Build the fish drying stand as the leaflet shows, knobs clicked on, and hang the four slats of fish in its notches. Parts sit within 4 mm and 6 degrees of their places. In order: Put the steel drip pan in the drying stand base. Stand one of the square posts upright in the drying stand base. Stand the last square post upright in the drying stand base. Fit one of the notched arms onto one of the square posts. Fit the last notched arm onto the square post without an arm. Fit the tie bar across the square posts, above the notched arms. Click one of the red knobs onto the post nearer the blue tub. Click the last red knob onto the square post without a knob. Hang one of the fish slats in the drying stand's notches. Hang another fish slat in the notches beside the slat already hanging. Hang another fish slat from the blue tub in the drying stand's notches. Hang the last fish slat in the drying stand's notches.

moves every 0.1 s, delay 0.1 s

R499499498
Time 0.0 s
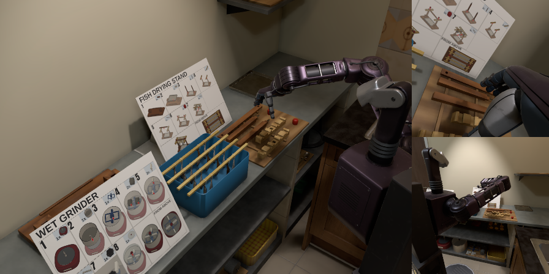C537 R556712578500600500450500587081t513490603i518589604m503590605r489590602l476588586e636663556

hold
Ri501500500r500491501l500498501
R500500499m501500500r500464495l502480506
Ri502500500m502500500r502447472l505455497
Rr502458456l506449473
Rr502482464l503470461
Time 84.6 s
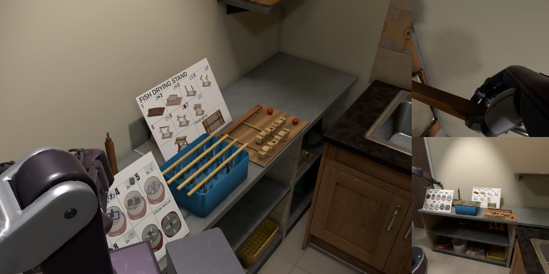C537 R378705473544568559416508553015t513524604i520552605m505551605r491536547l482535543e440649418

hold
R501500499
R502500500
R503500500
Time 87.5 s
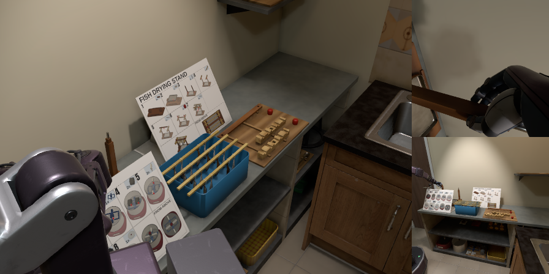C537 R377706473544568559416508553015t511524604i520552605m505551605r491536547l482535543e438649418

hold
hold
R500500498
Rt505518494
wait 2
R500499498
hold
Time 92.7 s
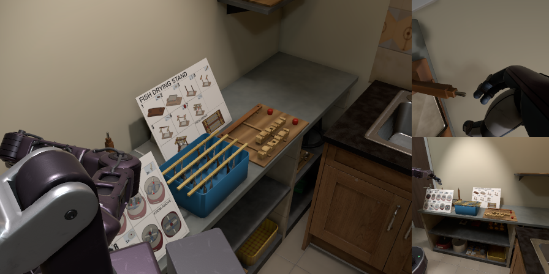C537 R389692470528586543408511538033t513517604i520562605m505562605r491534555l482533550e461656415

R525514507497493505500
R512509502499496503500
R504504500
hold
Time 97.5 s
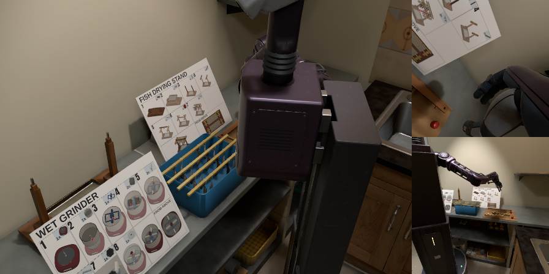C537 R552696620536589527431506572033t513517604i520562605m505562605r491534555l482533550e583660533

hold
hold
hold
hold
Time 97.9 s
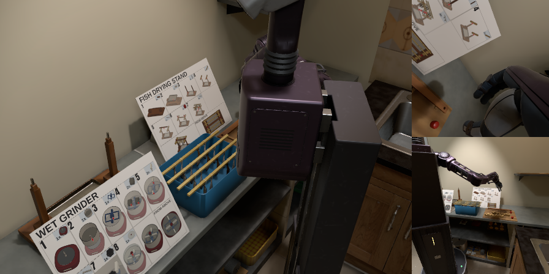C537 R552696620536589527431506572033t513517604i520562605m505562605r491534555l482533550e583660533

R499500499
R499504499e499504501
R498510499e499511501
R498518499e499519501
R498524499e499523501
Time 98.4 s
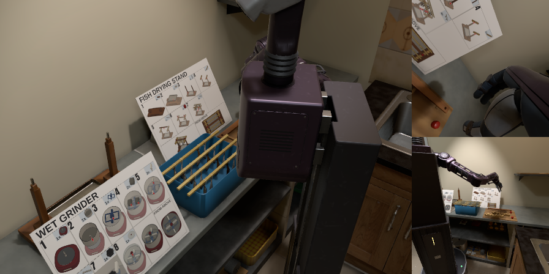C537 R552699620536589527431506572033t513517604i520562605m505562605r491534555l482533550e583664533

R499528499e498525500
R499525499e498523500
R499520499e499521501
R499520498e500521501
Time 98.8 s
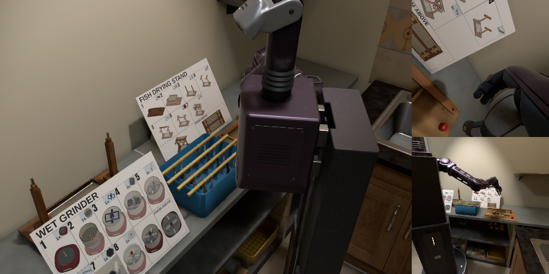C537 R552710620536589527431506572033t513517604i520562605m505562605r491534555l482533550e583673533

R499522498e499522501
R499522499e499522501
R499521499e499522501
R499521499e499522501
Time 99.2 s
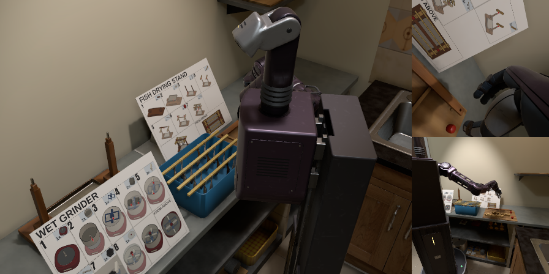C537 R552719620536589527431506572033t513517604i520562605m505562605r491534555l482533550e583682533

R499519499e499520501
R499515499e500518502
R498507499e500512502
hold
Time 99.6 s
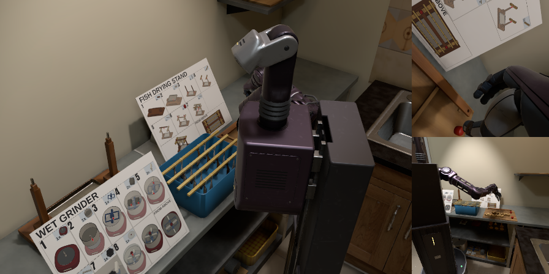C537 R552726620536589527431506572033t513517604i520562605m505562605r491534555l482533550e583690533

hold
hold
hold
R506507497499499502500
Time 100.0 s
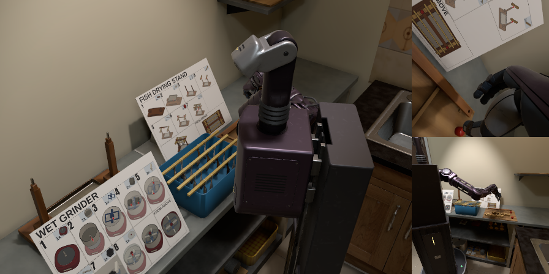C537 R552726620536589527431506572033t513517604i520562605m505562605r491534555l482533550e583690533

R514515495498497504500
R524525493496495506500
R530531491495494508500
R532534490494494509500
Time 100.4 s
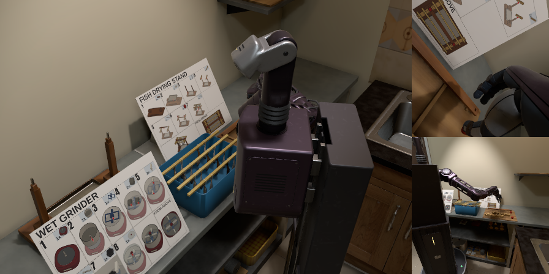C537 R557732618531592525428505569033t513517604i520562605m505562605r491534555l482533550e585691530

R531533490495494509500
R525527492496495508500
R517519494497497505500
R509510496498498502500
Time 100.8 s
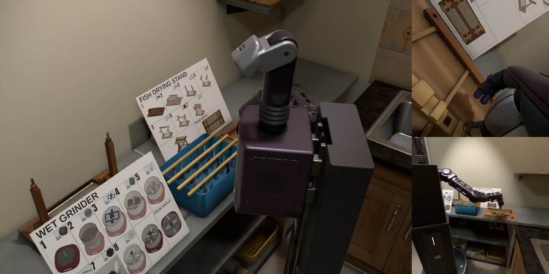C537 R570746614516597520422500563033t513517604i520562605m505562605r491534555l482533550e585694527

hold
hold
hold
R498507499
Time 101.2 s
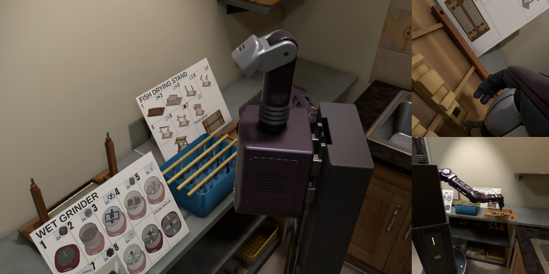C537 R572748614515597519421500562033t513517604i520562605m505562605r491534555l482533550e585694528

R498516500
R498520500
R498520499
R499519499
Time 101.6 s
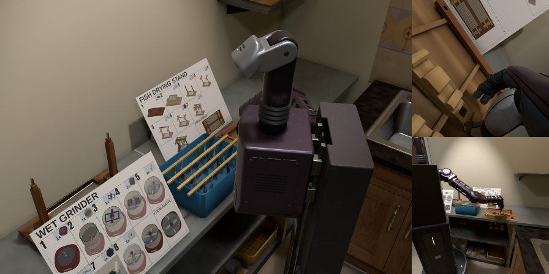C537 R572754614515597519421500562033t513517604i520562605m505562605r491534555l482533550e581697529

R499517499
R498510499
hold
R499500498
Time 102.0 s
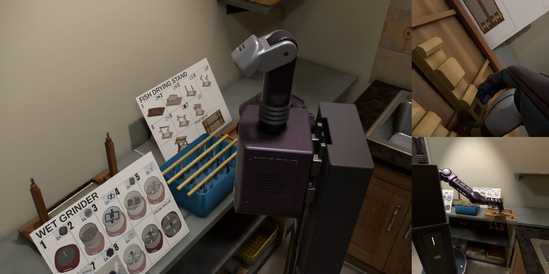C537 R572760614515597519421500562033t513517604i520562605m505562605r491534555l482533550e579698530

Rt500505500i500495500m500495500
hold
Ri500495500m500495500
Rt500504500i500495500m500495500
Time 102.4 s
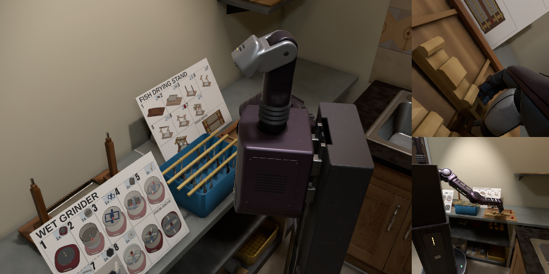C537 R572760614515597519421500562025t513520604i520558605m505558605r491534555l482533550e579698530

Rt500499500i500495500m500495500
R499499499t500502499i500499499m500499499
Rt501508498i500498499m500499499r500500499l500501499
Rt501514497i500497499m500498498r500500497l501500498
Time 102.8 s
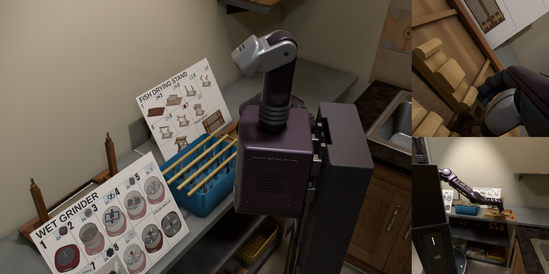C537 R572760614515597519421500562024t513519604i520555605m505555605r491534555l482533550e579698530

R499497499i499496499m500496498l501500498
R498491499i499494498m500494498r500500498l501500498
R498483499r500500498l501500498
R498473499r500500498
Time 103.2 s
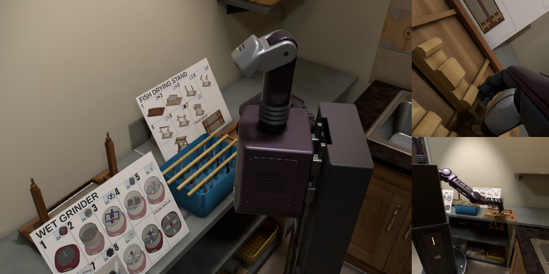C537 R572758614515597519421500562022t513522604i520556605m505557605r492534552l482533547e580697529

R499468499i499494499r500500498l500500498
R499470498
R499478498r500500498l500500498
R499488499
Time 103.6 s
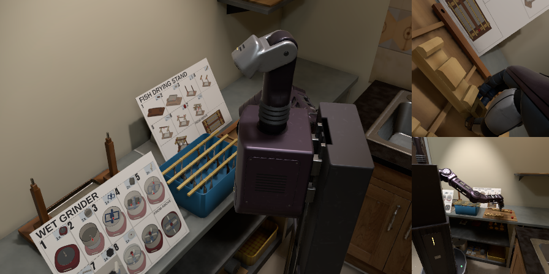C537 R572748614515597519421500562022t513522604i520556605m505556605r492534550l482533545e585694528

hold
R498498499r500501498l500501499
hold
hold
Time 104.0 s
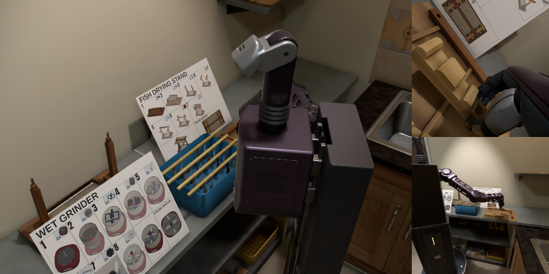C537 R571745614515597519421500562022t513522604i520556605m505556605r492534548l482533544e586693527

R489494492498502499500
R477488485496503498500
R464481478494504497500e506502491
R456478473494505497500e501507493
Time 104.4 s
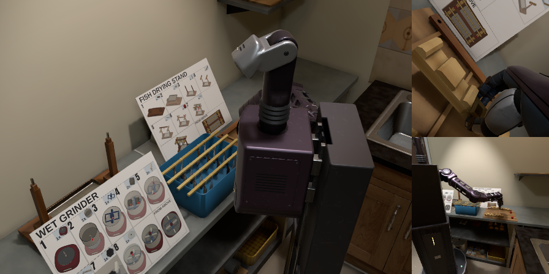C537 R566742610517597515423504564022t513522604i520556605m505556605r492535548l482534543e589693525

R451478473495504499500e498507496
R449480473496502500500e496504500
R448481473497500502500e495502503
R448483474498499503500e495499506
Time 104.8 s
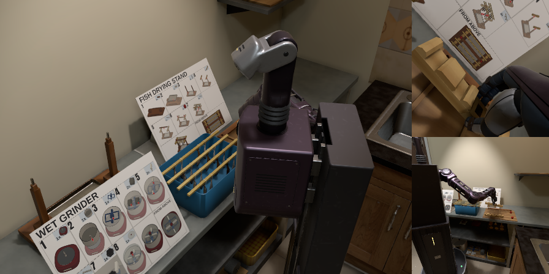C537 R549735601520598508426509567022t513522604i520556605m505556605r492535548l482534543e588695524

R448484474499498505500e493501508
R447483474499497505500
R447482474499496506500e489501511
R447482474499495508500e489498513
